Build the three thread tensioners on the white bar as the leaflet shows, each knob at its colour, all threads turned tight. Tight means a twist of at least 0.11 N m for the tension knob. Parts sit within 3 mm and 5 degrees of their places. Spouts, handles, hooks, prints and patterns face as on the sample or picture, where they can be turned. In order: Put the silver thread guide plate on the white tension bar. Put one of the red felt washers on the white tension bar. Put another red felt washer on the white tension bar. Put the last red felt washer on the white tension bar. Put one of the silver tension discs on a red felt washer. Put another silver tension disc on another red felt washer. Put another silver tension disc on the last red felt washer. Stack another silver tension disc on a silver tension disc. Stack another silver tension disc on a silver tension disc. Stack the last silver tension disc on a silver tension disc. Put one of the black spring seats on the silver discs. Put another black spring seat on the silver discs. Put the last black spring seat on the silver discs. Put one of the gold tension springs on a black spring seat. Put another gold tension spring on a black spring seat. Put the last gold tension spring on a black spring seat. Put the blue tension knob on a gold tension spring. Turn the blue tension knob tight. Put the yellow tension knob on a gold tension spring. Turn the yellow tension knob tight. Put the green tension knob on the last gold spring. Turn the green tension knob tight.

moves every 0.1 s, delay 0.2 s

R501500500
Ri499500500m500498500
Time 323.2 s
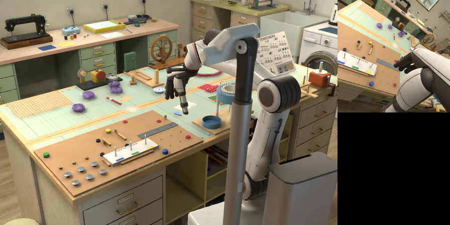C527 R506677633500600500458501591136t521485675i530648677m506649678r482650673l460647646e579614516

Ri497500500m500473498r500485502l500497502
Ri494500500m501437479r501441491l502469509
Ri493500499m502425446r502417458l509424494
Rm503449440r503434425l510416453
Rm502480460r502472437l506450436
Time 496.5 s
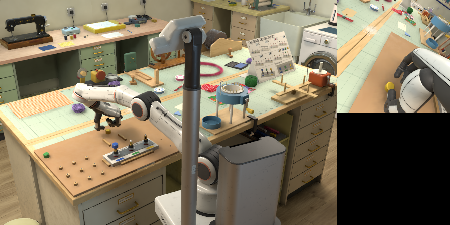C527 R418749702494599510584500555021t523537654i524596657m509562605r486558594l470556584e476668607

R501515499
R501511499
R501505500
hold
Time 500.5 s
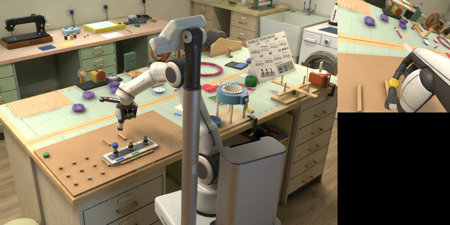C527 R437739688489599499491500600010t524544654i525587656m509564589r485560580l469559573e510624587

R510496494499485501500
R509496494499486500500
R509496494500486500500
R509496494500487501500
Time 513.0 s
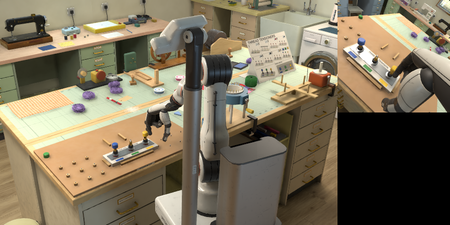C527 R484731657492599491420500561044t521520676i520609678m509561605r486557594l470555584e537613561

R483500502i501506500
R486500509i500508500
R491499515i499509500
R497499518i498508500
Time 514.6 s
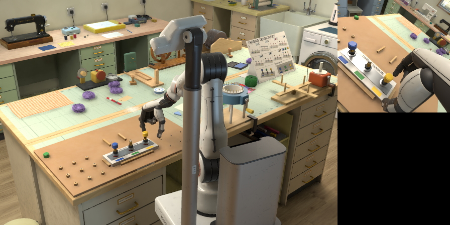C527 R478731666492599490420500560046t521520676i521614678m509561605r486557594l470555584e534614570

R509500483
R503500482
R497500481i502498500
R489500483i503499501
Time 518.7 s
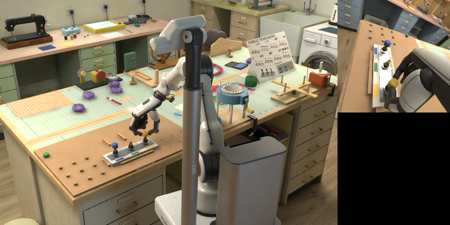C527 R469737666502599487401500484012t524543655i525590657m509561605r486557594l470555584e526625597

R503498499501538500500i502487494m500500495r500500496l501501496
R502498499501538500500t502514495i502486494m500500495r500500496l501501496
R502498498501536500500m500500496r500500496
R502498498501534500500m500500496r500501496l500501497
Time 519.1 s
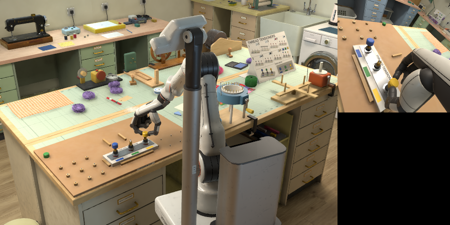C527 R469738666496599487405501531009t524544654i526588656m509561599r486557589l470556580e530619584

R501498498502530500500m500500496r500501496l500501497
R501499498502525499500m500500496r499501496l500501497
R501499498501520499500m500501496r499501497l500501497
R501499499501516500500
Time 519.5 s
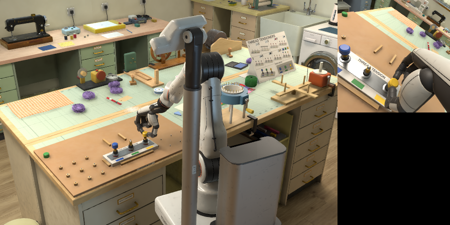C527 R470737666491599490429501570009t525544654i525587656m509561595r486558585l470557576e532615571

R501499499501513500500m500502498r500502498l500501499
R501499499500511499500
R501499499500510499500
R501499499500509500500r499502499
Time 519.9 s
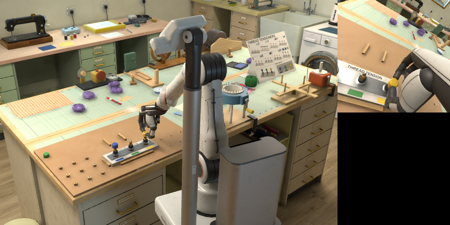C527 R470737666489599494453500588009t525545654i525587656m509563590r486559581l469559573e533614566

R501499499500508500500
R501499499500508500500
R501499499500509499500
R501499499500509499500
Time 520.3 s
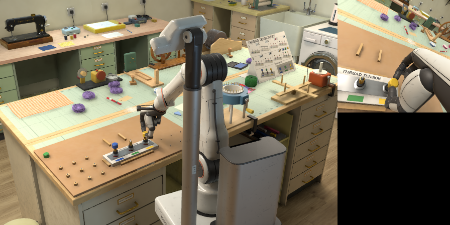C527 R470737666488599495466501594010t524545654i525587656m509564589r485561580l469559572e533613564

R501499499500510500500
R501499499500511500500
R501499499500514500500
R501499499500517500500
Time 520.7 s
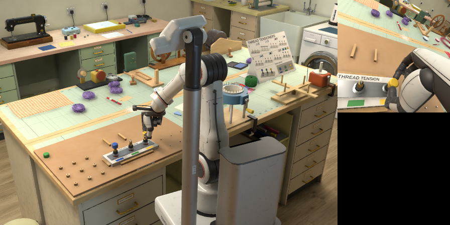C527 R470737666488599497479501598010t524545654i525587656m509564589r485561579l469559572e533613563

R501499499500523500500
R500499498501529499500
R500498498501534499500
R500499499500536500500
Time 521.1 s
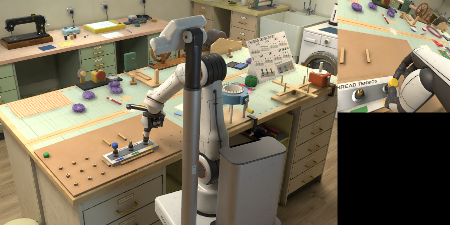C527 R470737665487599500505501600010t525544654i525587656m509564589r485561579l469559572e531613563

R500499499499538500500
R500498499499537499500
R500499499499531499500
R500499499499523500500
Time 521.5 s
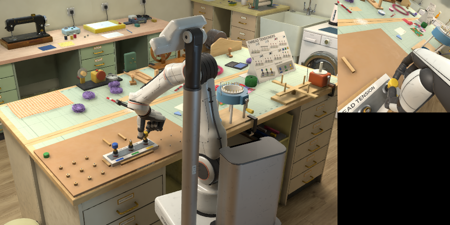C527 R470737665489599507555500584010t524544654i525587656m509564589r485561579l469559572e523615569

R500499499499511500500
R501499500
hold
hold
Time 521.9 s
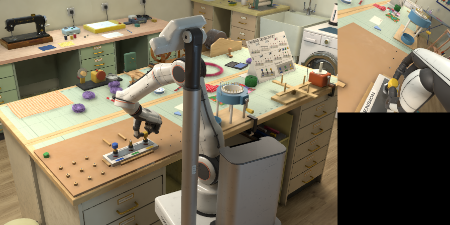C527 R470738665493599510580500560010t523544654i525587656m509564589r485561579l469559572e516618574

R501499500500505500500
R501499499500511500500
R500499499499517500500
R500499499499520500500
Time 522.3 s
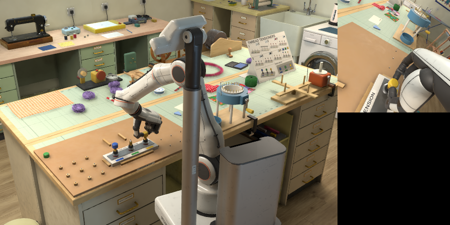C527 R470737665493599510580500560010t523544654i525587656m509564589r485561579l469559572e515619575

R500499499500518500500
R501499499500513501500
R501499500499507501500
hold
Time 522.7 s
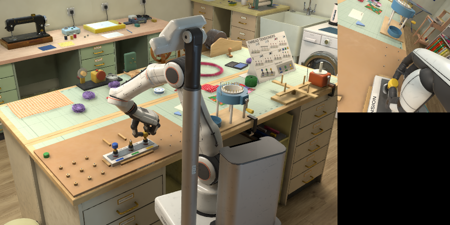C527 R470738665496599512594499535010t523544654i525587656m509564589r485561579l469559572e509622580

hold
hold
R501499499500505500500
R501499499500511500500
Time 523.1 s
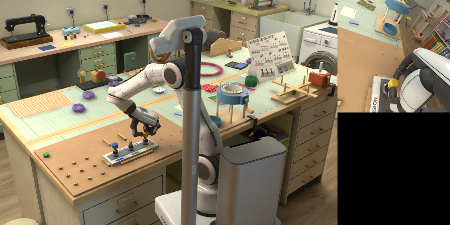C527 R469738665496599511596500530010t523544654i525587656m509564589r485561579l469559572e508623581

R500499500500517500500
R500499499500520500500t504514494i502487494
R500499499500517500500
R501499500500513500500
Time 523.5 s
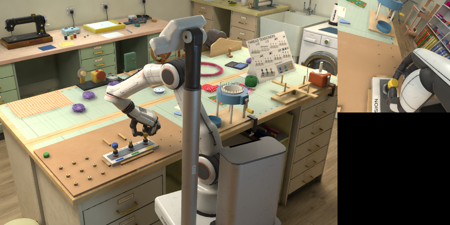C527 R469738665498599512598500519010t523544654i525587656m509564589r485561579l469559572e506625584

R501499500500507500500t505513495i502489495
Rt505514494i502487494
hold
hold
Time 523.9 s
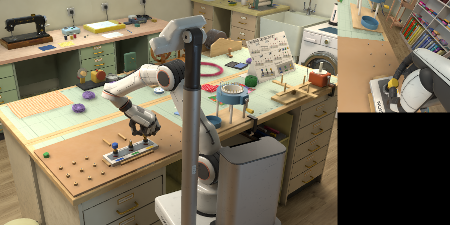C527 R469738665501599512600499496010t522544654i525587656m509564589r485561579l469559572e502628588

R501498500500505501500
R501498499500511501500
R500499500499517500500
R500499500499520500500
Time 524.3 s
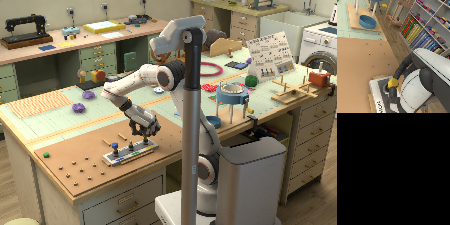C527 R469738664501599512600500491010t522544654i525587656m509564589r485561579l469559572e502628589

R500499500500518500500
R501498500500514501500
hold
R501498500500503500500
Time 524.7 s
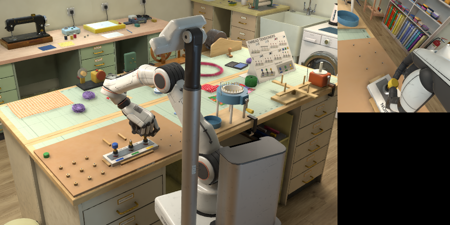C527 R469738664505599511594499466009t522545654i525587656m509564589r485561579l469559572e499633594

R501499500500501500500
hold
R501498500500501500500t506514494i502487494
R501498500500505500500
R501498500500510500500
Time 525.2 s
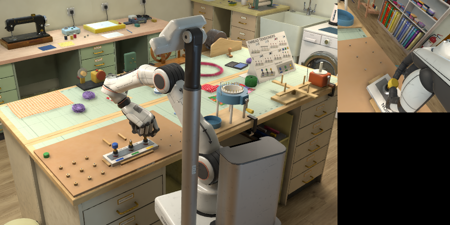C527 R469738664505599511592500462009t522545654i525587656m509564589r485561579l469559572e499634595

R501499500500517500500
R500499500500521501500
R501498500500518501500
R502498501500513500500
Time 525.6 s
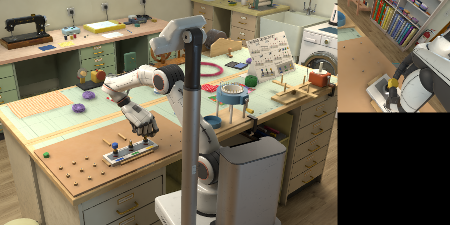C527 R469738664507599510586499449009t522545654i525587656m509564589r485561579l469559572e498636598

R502498501500508500500
hold
Rt507513495
hold
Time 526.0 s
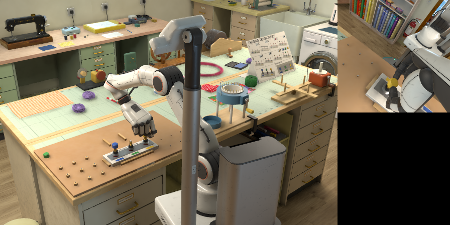C527 R469738664509599509575499433009t522545654i525587656m509564589r485561579l469559572e498639602

hold
R502498500499504501500
R502498501499509501500
R502498501500514500500
R502498501500516500500
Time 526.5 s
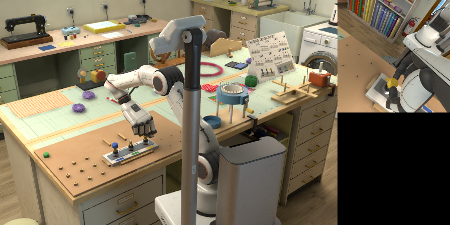C527 R469738664509599509574500433009t522545654i525587656m509564589r485561579l469559572e498639602

R502499502500515500500
R503499502500511501500t508514494i502488494
R503498501500507501500
hold
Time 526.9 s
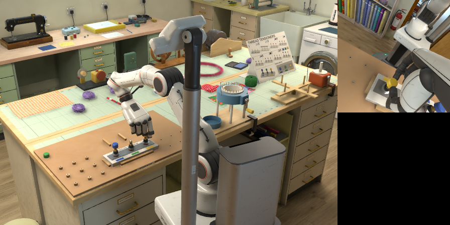C527 R468738664510599507560499420008t522545654i525586656m509564589r485561579l469559572e498642606

hold
Rt504507498i501494498
Rt500499500i500499500
Ri500501500
Rt501499499i500501499
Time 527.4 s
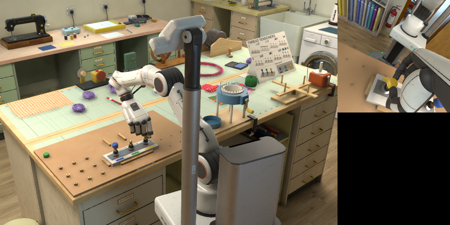C527 R468738664511599506553499415009t522545654i525587657m509564589r485561579l469559572e499642606

Rt501499499i500501499
Rt501498500i500502500
Rt501493502i499507500m500499506r500497504l501498503
Rt501493501i499508500m500499508r501496505l501497505
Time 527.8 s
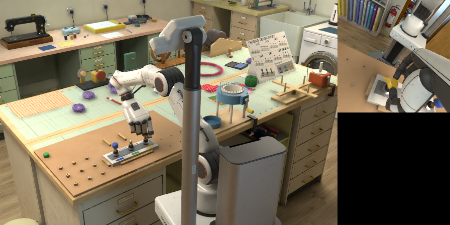C527 R469737665511599506553500415013t522542653i525589656m509564589r485561579l469559572e499642607

Rt501497500i499504499m500500508r500498509l501497508
Rm499500508r500499507
Rt501501500i500499500m499499507r500500506l500500504
Rm500499506l501500502
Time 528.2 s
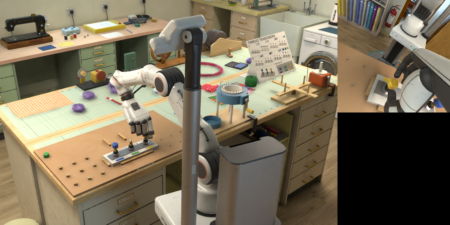C527 R469737665510599506553500415022t523536654i524596656m509563598r486558588l469556579e499642607

R501496499m500500503r500500503l501500503
R501490499
R500480500r500500502
R500468499500499500500
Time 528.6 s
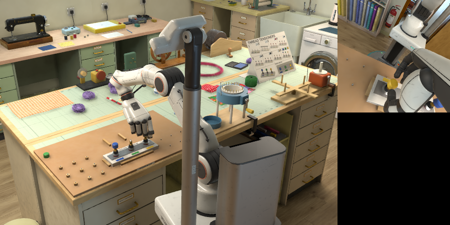C527 R469737665510599506553499415021t524537654i524596656m509562605r486557592l470556583e499642607

R496464498500496500500
R489470497500493500500
R481483496500488499500
R475494494500484499500
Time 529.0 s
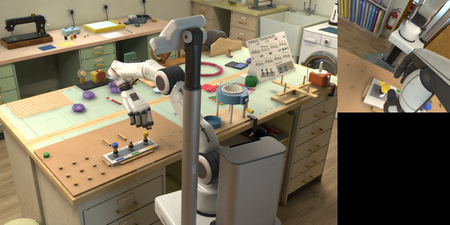C527 R467724664509599507556500417021t524537655i524596656m509562605r486557594l470556584e500639604

R472501493500482499500
R471502494500481500500
R471502494501481500500
R471502494501481500500
